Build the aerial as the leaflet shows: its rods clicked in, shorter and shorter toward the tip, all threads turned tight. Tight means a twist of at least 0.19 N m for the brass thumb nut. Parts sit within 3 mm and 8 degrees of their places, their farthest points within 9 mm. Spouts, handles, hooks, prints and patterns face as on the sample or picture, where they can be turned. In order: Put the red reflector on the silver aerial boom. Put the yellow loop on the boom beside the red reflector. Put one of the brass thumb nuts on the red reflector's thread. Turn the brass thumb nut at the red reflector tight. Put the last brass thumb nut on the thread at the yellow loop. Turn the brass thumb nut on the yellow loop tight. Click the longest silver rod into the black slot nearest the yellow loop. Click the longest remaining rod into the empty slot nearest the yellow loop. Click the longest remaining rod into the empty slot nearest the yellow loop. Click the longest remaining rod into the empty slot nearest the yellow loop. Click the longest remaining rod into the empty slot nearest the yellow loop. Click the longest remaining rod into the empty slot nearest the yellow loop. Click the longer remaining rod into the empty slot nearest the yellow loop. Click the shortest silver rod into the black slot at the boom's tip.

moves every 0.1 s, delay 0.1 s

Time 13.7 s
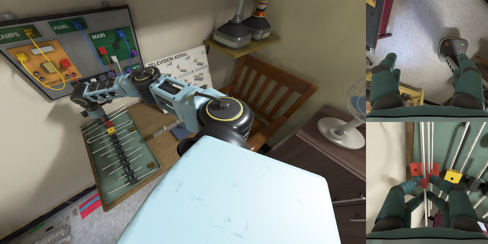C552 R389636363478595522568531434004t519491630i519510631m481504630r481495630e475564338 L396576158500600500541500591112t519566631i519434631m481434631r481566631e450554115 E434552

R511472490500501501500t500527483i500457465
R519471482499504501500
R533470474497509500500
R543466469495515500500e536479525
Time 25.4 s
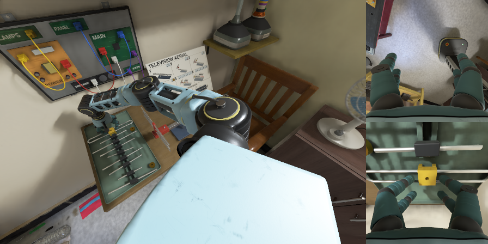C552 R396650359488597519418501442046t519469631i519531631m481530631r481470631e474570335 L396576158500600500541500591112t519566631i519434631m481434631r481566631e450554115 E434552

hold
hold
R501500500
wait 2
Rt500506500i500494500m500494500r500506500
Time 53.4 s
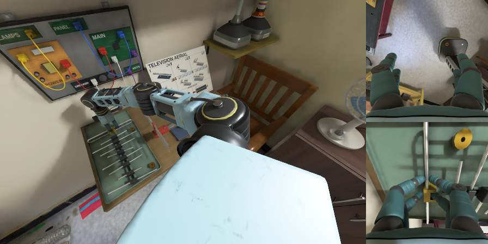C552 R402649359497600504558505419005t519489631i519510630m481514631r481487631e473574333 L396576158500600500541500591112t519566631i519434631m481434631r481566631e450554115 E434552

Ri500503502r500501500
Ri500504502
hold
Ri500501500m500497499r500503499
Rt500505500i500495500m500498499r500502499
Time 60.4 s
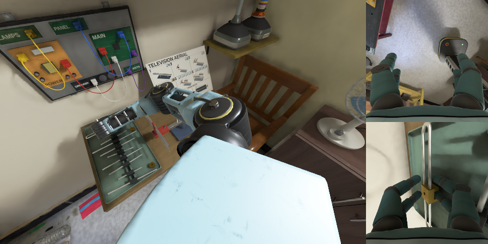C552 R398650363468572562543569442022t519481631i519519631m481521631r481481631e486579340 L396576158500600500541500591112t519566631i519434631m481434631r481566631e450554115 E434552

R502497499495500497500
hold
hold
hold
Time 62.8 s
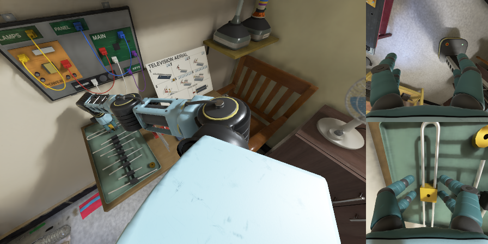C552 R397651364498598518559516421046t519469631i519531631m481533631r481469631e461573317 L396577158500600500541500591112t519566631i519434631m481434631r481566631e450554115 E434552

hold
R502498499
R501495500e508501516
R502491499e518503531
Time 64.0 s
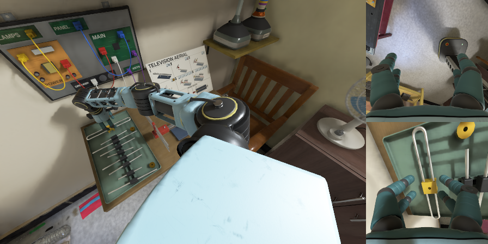C552 R398644362496598520537519409046t519469631i519531631m481532631r481469631e472573332 L396576158500600500541500591112t519566631i519434631m481434631r481566631e450554115 E434552

R498495498498538512500
R498496499498540512500
R497497499497541512500
R496498500497542513500
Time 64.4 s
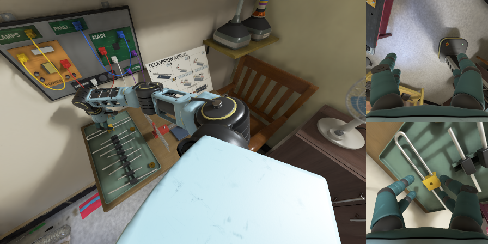C552 R397642362492598520495520402046t519469631i519531631m481532631r481469631e474574334 L396576158500600500541500591112t519566631i519434631m481434631r481566631e450554115 E434552

R496499500497542513500
R495499501496541513500e500502499
R495500502496539513500e499500499
R495500503496537512500
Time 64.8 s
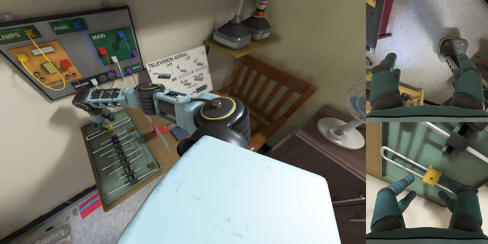C552 R395642362488597521451513414046t519469631i519531631m481532631r481469631e475575334 L396576158500600500541500591112t519566631i519434631m481434631r481566631e450554115 E434552

R495501503496532510500
R495501504497526509500
R496501504497519507500
R497501504498512505500
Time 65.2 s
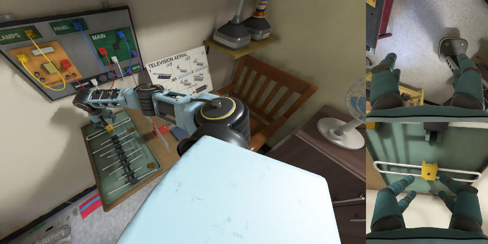C552 R393643363485596522424503435046t519469631i519531631m481532631r481469631e474575334 L396576158500600500541500591112t519566631i519434631m481434631r481566631e450554115 E434552

R498501503499507502500
R500500502500503501500
hold
hold
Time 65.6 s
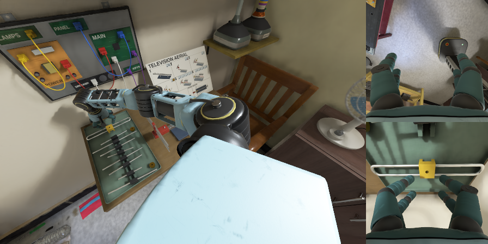C552 R392643364484596522419500442046t519469631i519531631m481532631r481469631e473575332 L396576158500600500541500591112t519566631i519434631m481434631r481566631e450554115 E434552

hold
R501504500
R500509500
R500516500
R501519500
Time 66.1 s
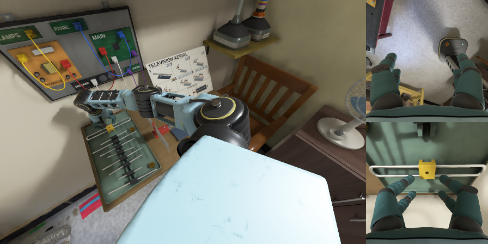C552 R391645364484596522419500442046t519469631i519531631m481532631r481469631e473576332 L396576158500600500541500591112t519566631i519434631m481434631r481566631e450554115 E434552

R502518500
R502513500
R502508500
hold
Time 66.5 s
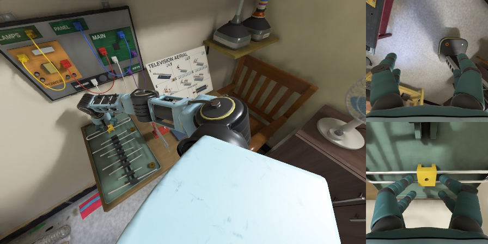C552 R392650364484596522419500442046t519469631i519531631m481532631r481469631e471577329 L396576158500600500541500591112t519566631i519434631m481434631r481566631e450554115 E434552

hold
hold
hold
Rt500512500i500488500m500488500r500512500
hold
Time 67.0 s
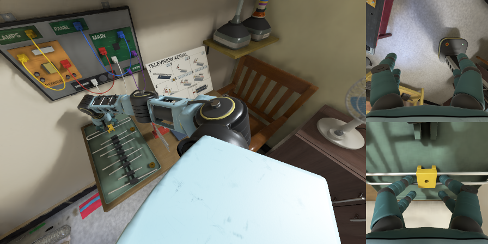C552 R391651364484596523419500442046t519469631i519531631m481532631r481469631e470577328 L396576158500600500541500591112t519566631i519434631m481434631r481566631e450554115 E434552

Rt500512500i500487500m500487500r500513500
Rt500501499i500497499m500498499r500502499
Rt500506498i500488496m500492497r500508497
Rt500511495i500480492m500486493r500514493
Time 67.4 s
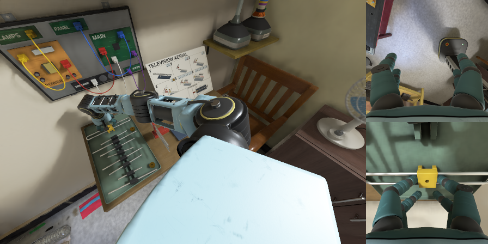C552 R391651364484596523419500442031t519477632i519524632m481520631r481480631e470577328 L396576158500600500541500591112t519566631i519434631m481434631r481566631e450554115 E434552

Rt500515494i500477490m500482492r500518492
Rt500517494i500475490m500484493r500516493
Rm500491497r500509497
hold
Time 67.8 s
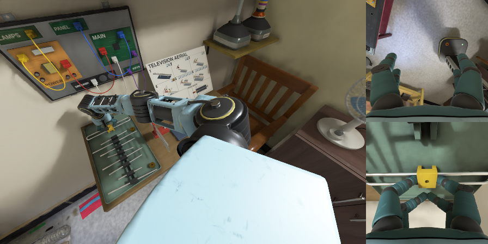C552 R391651364484596523419500442028t519478630i519523631m481506625r481494626e470577328 L396576158500600500541500591112t519566631i519434631m481434631r481566631e450554115 E434552

hold
R502494500
R502488499
R503482497
R507477494
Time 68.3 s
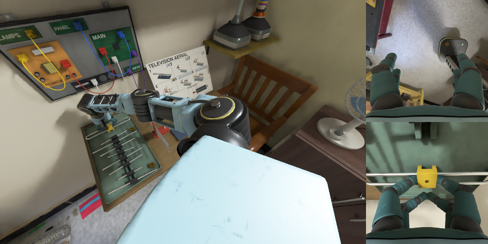C552 R391649364484596523419500442028t519478630i519523631m481506626r481494626e471577329 L396576158500600500541500591112t519566631i519434631m481434631r481566631e450554115 E434552

R514472488500498500500
R524468481499496500500
R535460477499491499500e544492539
R545452476498486498500
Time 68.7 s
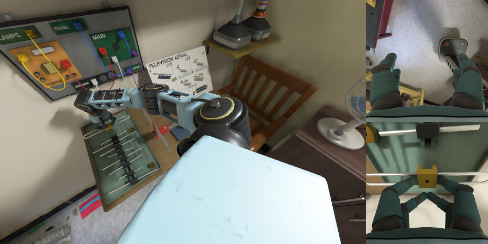C552 R395641360483596522420500440028t519478630i519523631m481506626r481494626e478577336 L396577158500600500541500591112t519566631i519434631m481434631r481566631e450554115 E434552

R553446478498481496500
R557444481498478496500
R559443486498475496500
R560444490497472496500
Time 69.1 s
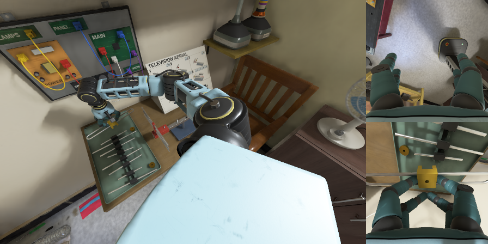C552 R410624353482597518433501426028t519478630i519523631m481506626r481494626e495572348 L396576158500600500541500591112t519566631i519434631m481434631r481566631e450554115 E434552

R561446493497470496500
R562448496497469496500
R562451498498468497500
R563454500498467498500
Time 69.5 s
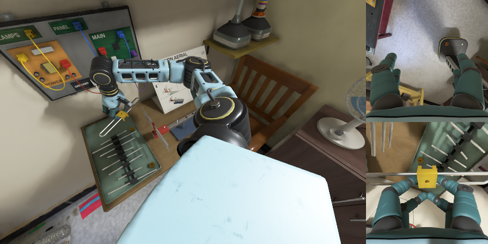C552 R429607350480598510460501408028t519478630i519523631m481506626r481494626e513564355 L396576158500600500541500591112t519566631i519434631m481434631r481566631e450554115 E434552

R564458502498465499500
R565462503498465499500
R566468504498464500500
R567475505498464501500
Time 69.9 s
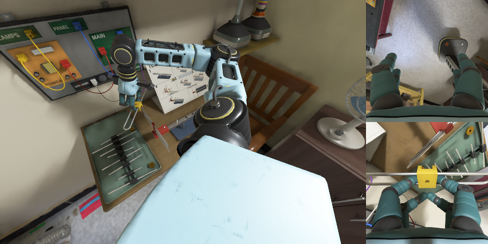C552 R448594351479598501495500400028t519478630i519523631m481506626r481494626e533554355 L396576158500600500541500591112t519566631i519434631m481434631r481566631e450554115 E434552

R568487506498464503500e568468469
R569499507498464504500
R566518506498467504500
R561534506498472504500
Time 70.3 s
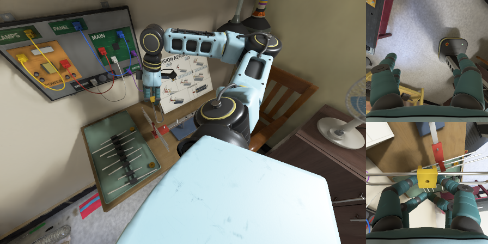C552 R469591352478597491533499406028t519478630i519523631m481506626r481494626e554544346 L396576158500600500541500591112t519566631i519434631m481434631r481566631e449554115 E434552

R551548504499479503500
R541554502499485503500
R529551500500490502500
R520544500
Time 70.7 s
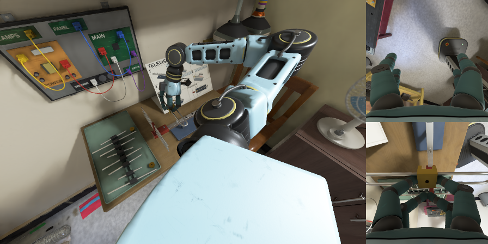C552 R484606353477596484554499416028t519478630i519523631m481506626r481494626e566539336 L396576158500600500541500591112t519566631i519434631m481434631r481566631e449554115 E434552

R513534500
R509526499
R506516499
hold
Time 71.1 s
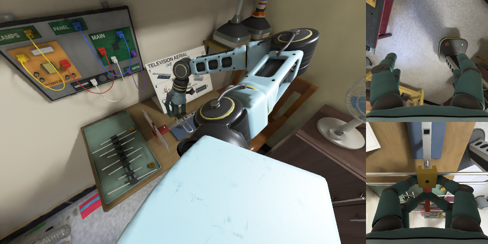C552 R489617353477596484557500418028t519478630i519523631m481506626r481494626e568538334 L396576158500600500541500591112t519566631i519434631m481434631r481566631e449554115 E434552

hold
hold
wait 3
R499500500
hold
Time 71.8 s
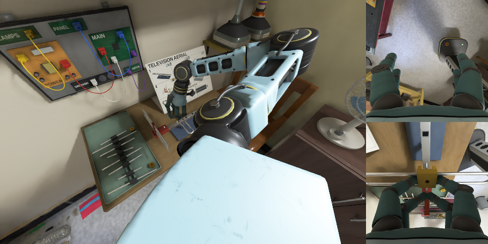C552 R489618353477596484557500418028t519478630i519523631m481506626r481494626e568538334 L396576158500600500541500591112t519566631i519434631m481434631r481566631e449554115 E434552

hold
hold
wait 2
R501502500499499500500
R501505500
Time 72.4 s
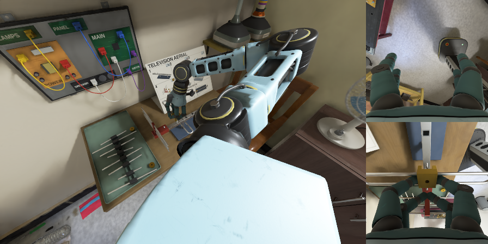C552 R489618353477596484557500418028t519478630i519523631m481506626r481494626e567538335 L396576158500600500541500591112t519566631i519434631m481434631r481566631e449554115 E434552

R501507501499499500500
R500507501499499500500
R500507500
R501506500
